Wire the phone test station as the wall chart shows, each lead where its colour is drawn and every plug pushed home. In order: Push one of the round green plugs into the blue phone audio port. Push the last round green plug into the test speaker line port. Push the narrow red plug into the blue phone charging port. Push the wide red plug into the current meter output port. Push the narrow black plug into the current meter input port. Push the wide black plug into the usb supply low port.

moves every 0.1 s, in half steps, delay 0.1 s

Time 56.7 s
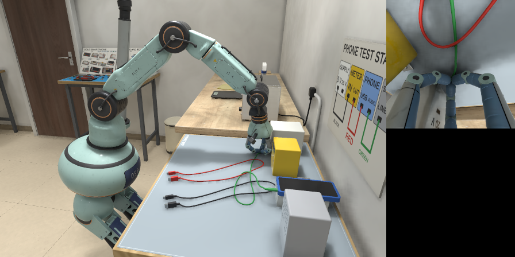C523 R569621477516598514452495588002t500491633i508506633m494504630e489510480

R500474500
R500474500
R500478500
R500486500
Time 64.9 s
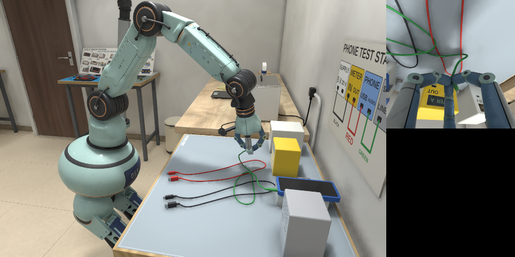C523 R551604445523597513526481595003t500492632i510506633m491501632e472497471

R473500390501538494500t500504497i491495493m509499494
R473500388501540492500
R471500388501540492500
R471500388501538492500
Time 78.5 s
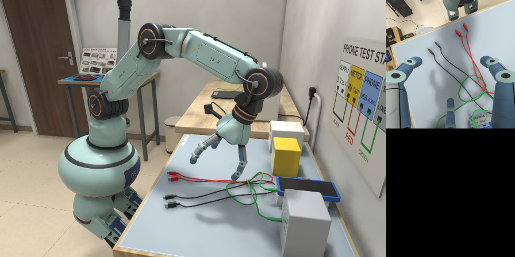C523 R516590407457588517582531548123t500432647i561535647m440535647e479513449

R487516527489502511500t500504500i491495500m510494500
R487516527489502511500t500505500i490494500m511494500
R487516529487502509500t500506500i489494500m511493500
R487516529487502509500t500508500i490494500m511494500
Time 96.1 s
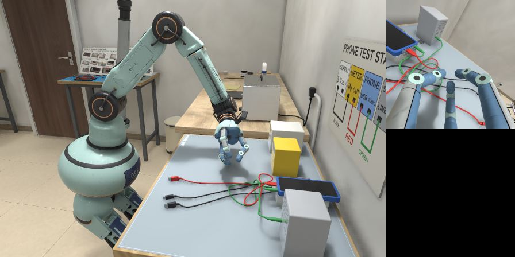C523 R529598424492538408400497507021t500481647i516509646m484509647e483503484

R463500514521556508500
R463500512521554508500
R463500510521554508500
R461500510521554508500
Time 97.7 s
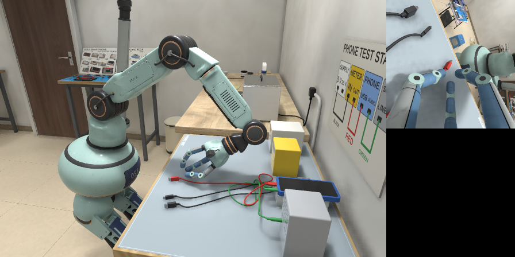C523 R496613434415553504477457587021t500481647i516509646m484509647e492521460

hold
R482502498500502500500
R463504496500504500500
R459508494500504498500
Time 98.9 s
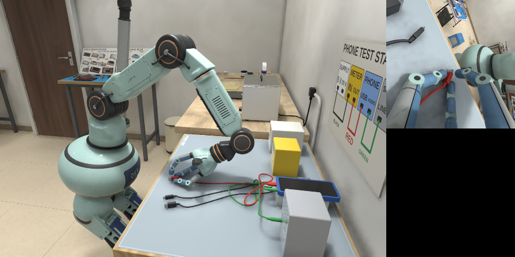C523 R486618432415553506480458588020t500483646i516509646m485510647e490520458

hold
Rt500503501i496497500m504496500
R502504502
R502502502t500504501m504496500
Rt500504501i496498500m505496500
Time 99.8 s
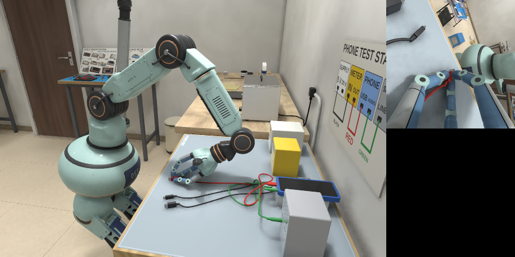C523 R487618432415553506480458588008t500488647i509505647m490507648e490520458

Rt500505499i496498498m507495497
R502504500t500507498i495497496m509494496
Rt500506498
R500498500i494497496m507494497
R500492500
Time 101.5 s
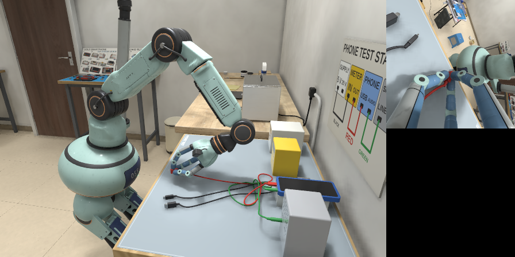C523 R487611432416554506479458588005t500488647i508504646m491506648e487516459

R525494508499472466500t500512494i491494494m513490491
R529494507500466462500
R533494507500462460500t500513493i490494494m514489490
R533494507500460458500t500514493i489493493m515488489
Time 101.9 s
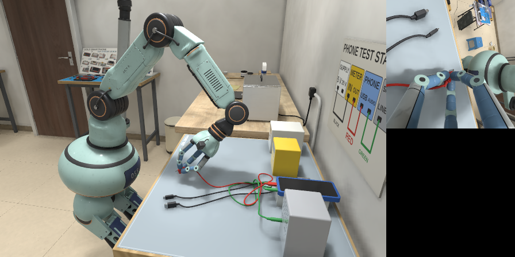C523 R492611433430571491454465582004t500489647i507503645m492506647e481505467

R533494507502460460500t500514492i488493492m516487488
R533494507502460462500i488493493
R535496507500460462500
R535496507500460460500
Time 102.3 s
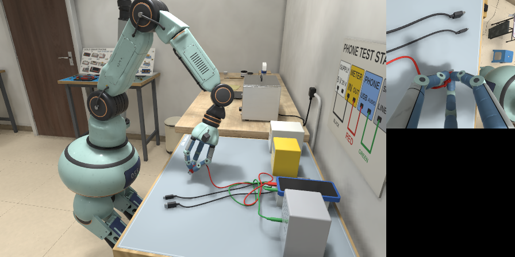C523 R501610434464589473421486559003t500489646i506503645m492506647e469494474

R535494505500460460500
R535494505500460462500
R539496504500460462500
R541498504500458462500
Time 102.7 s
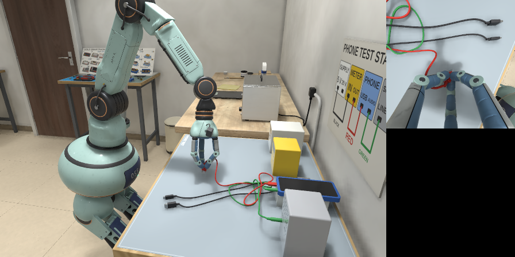C523 R510610435501595468406512532003t500489646i506503645m492506647e458487479

R541498506498460462500
R541498504497462464500
R532498503497472472500i489493493m515486488
R520502504500480480500
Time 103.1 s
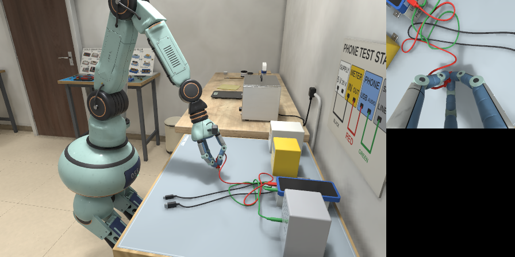C523 R520609437534589472407537504003t500489646i506503645m492506647e452484480

R516502502499486486500t499512494i492495495m513487490
R514500499497488486500t499511495i495496497m511489492
R514500499497488486500
R516500500497488486500t500510495i491496494m513492492
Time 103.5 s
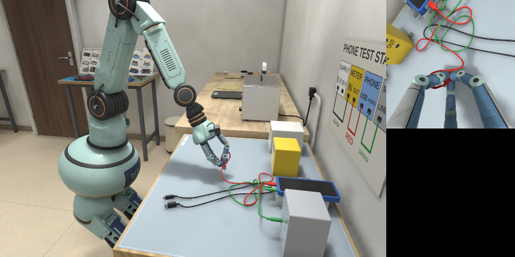C523 R524609437547585476412547494004t500488647i507503645m491505647e453485479

R530500503496478476500
R543500504493468465500
R547502503492464459500t500512494i489494494m514491491
R551502503494466456500t500513493i488493492m516490489
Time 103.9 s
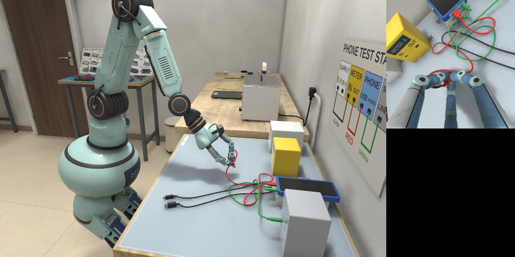C523 R532609438567572483426563476003t500489647i506503645m492506647e456487475

R551502505494466454500t500514492i486493491m517489488
R551502505493468452500
R551502505493470450500t500514493
R547504503495474450500
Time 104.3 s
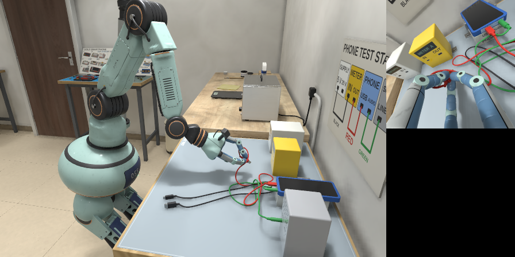C523 R544608440589545499459581458003t500489646i506503645m492506647e467496463

R547508505496476454500
R547510505496480460500
R541514506499488472500
R535516505
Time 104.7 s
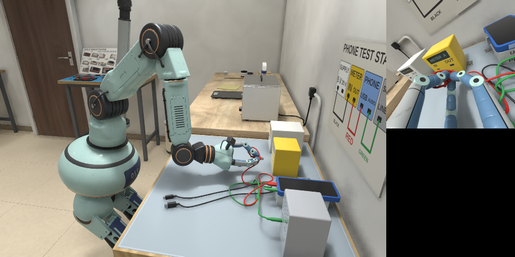C523 R553608441598518512490587451003t500489647i506504645m492506647e480513451

R520510504500498496500t500511494i489494493m514490491
R508504501t500510495i491495494m512491492
hold
hold
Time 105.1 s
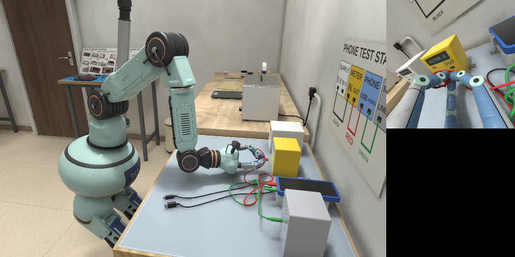C523 R558610442598513514496587451003t500489647i506504645m492507647e484518449

Ri491495495
R504500500
R508500497500498502500
R510500497
R508500497500498502500
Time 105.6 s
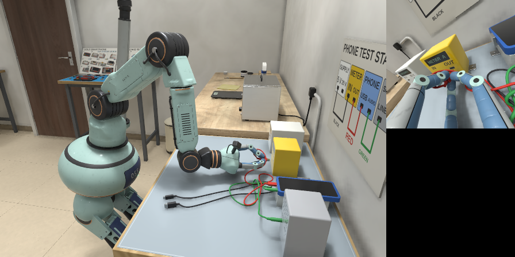C523 R559610441598513515496587451003t500489647i506504645m492507647e484518449

R506502499
hold
R502502502
R502502502
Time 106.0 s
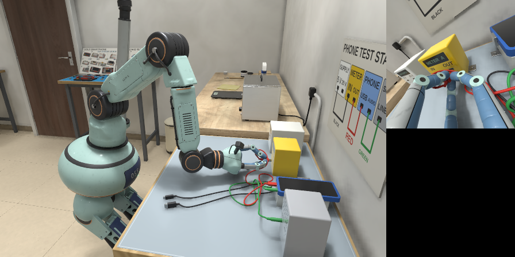C523 R560611441598514516495587451003t500489647i506504645m492507647e484519449

R504502502
hold
R502502502
R502502502
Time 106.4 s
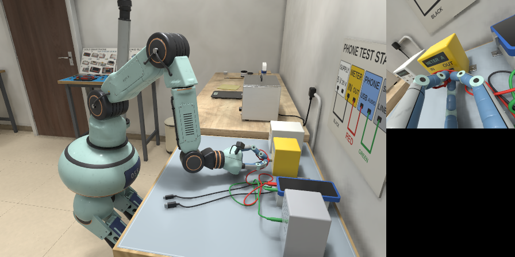C523 R561611441598514516495587451003t500489647i506504645m492507647e484519450

R504502502
hold
R502502502
hold
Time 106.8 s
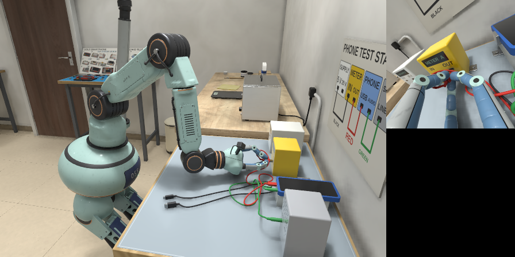C523 R562611442598514516495587451003t500489647i506504645m492507647e485519450

R502502502
R504502502
hold
R500500500t500511494i490494493m514490491
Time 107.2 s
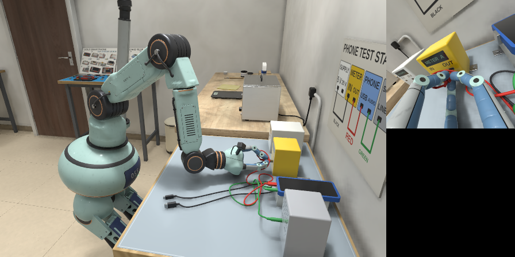C523 R562612442598514516495587451003t500489647i506504645m492507647e485520450

Rt500512494i489494493
hold
hold
hold
hold
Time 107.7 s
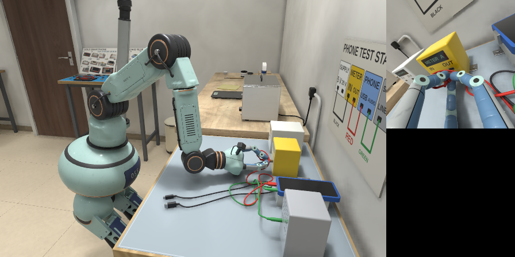C523 R562612442598514516495587451003t500489647i506503645m492507647e485520450

Rt500510495i491495494m512491492
R498500500m513490492
R498500498
R498498496
R502498496
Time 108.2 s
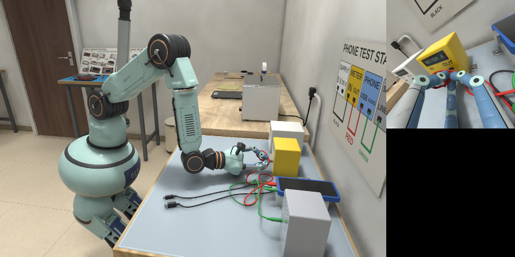C523 R562612442598514516495587451003t500489647i506504645m492507647e485520450

hold
R504500500
R506500499
R508500499t500511494i489494493m514490490
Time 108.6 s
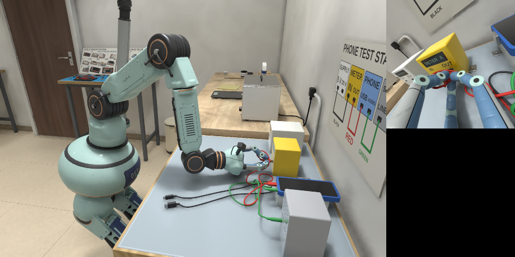C523 R562612441598514516495587451003t500489647i506503645m492507647e485520450

R508500499t500513493i488493492m516489489
R510502499t500514492i486492491m517488488
R512502499i486492490m518487487
Rm518487488
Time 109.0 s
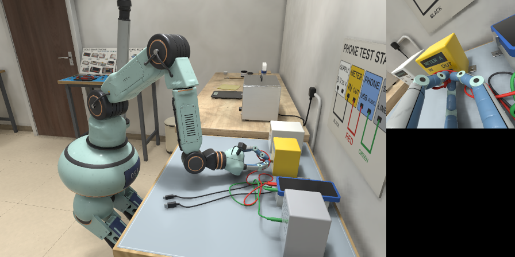C523 R562612441598514516496587451002t500490646i506503644m493507647e485520450

Ri486492491
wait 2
Rt500516491i484491489m520486485
R512502501t500517490i483490488m521485484
R514500501
R516500500
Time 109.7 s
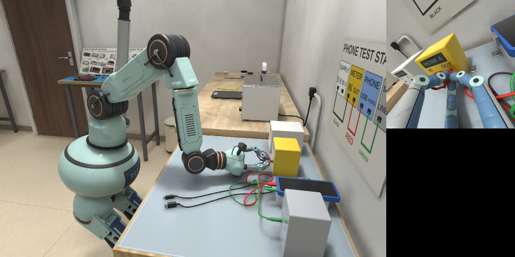C523 R563612441598514516495587451001t500490646i505503644m493507646e485520450

R518500500
R518502500
R520502500
R522500500
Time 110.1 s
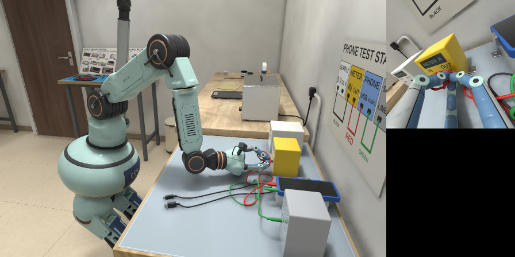C523 R563612441598514516495587451000t500490646i504503643m493507646e485520450

R522500502
R522502502
R524502502
R524500502
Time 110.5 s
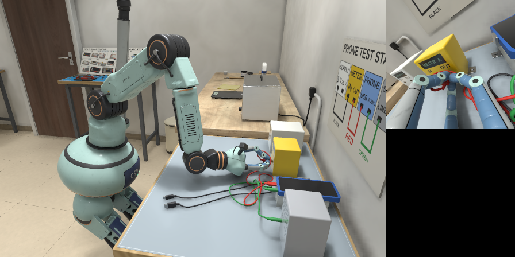C523 R563612441598514516495587451000t500490646i502502642m493507646e485520450

R524500502
R524502502
hold
hold
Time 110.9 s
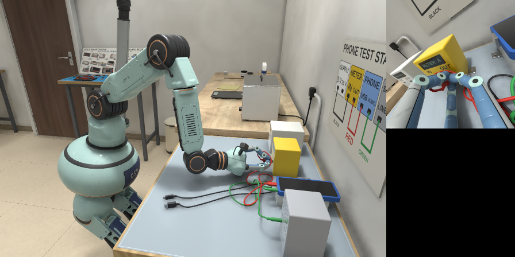C523 R564612440598514516495587451000t500490646i502502642m493507646e485520450

hold
R524502502
R526502501
R526502503
R526502503
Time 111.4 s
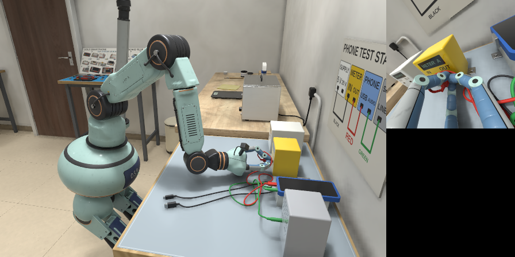C523 R564612440598514516495587451000t500491645i502502642m493507646e486520450

hold
R516502502
R502500500t500513493i487494491m516485487
hold
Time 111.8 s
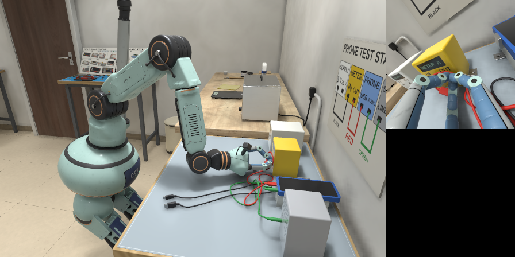C523 R566611441598514516495587451000t500492644i502500642m497508645e486521450

hold
R504502500t500515492
hold
hold
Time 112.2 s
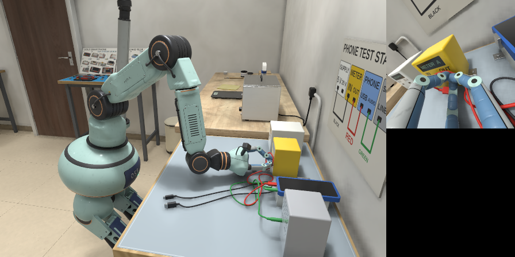C523 R566612441598514516496587451000t500491646i502500642m497508645e486521450

hold
R506502499
R508502499
R510502499
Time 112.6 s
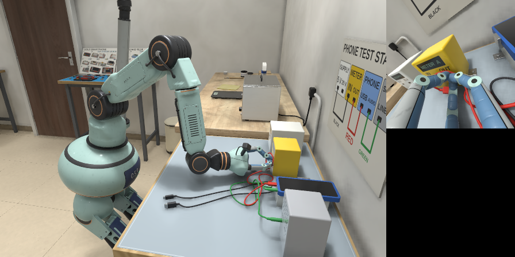C523 R566612441598514516496587451000t500491646i502500642m497508645e486521450

hold
R512502499
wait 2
R502502502t500521487i481490484m523480478
R492500505t500522485i479489482m525479476
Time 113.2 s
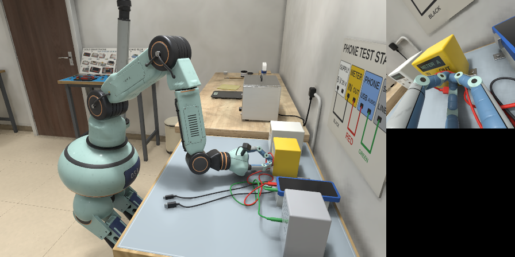C523 R566612441598514516496587451000t500491646i502500642m497508645e486521450

R478498506t500523485
R467492507t500520487i481491485m523483480
R465488507t500515491i488494491m516487486
R469488507t500503497i501502500m502495496
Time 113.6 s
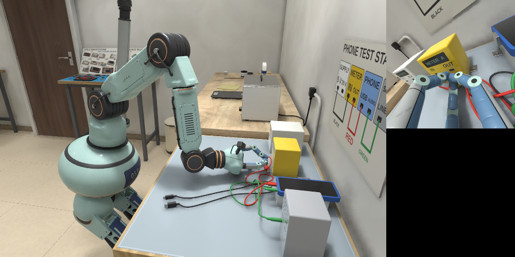C523 R561611442598514515495587451000t500491646i502500642m498509645e485519450

R475492507t500493501i512508504m489501501
R484494504t500492501i513509505m488501502
R492498501m490501502
R498500500i506504502m494499501
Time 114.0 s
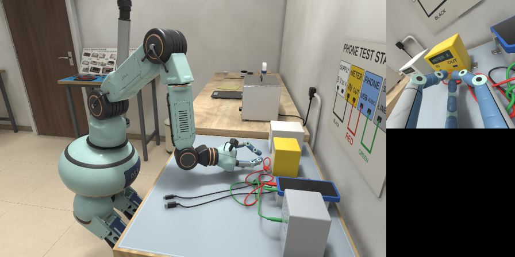C523 R556609443598514515495587451013t500484646i512506646m489510646e482516450

hold
hold
R503500508499502510500t500501500i499500500
R506500516498502522500i499500500
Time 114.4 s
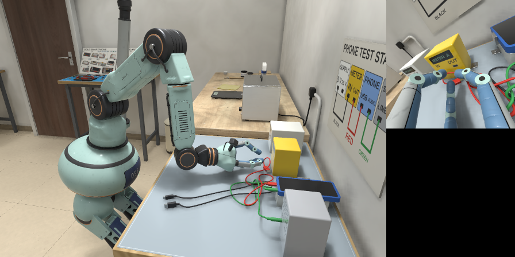C523 R556609443598515515495587451019t500482647i515509647m485509647e482516450

R508498523495504535500
R511498527492504541500
R511498533492504545500
R511500533493504547500
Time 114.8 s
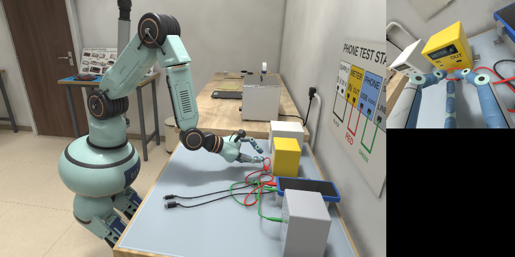C523 R558610448591540512471580448018t500483647i514509647m485509647e478506459

R511498531493504547500
R511498527494506541500
R512504517495504529500
R513508509496502517500
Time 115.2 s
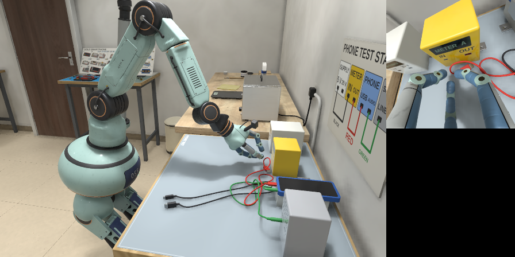C523 R560611455574567507447565446018t500483647i514509647m485509647e472496471

R510508503499502508500
hold
hold
hold
R504506500
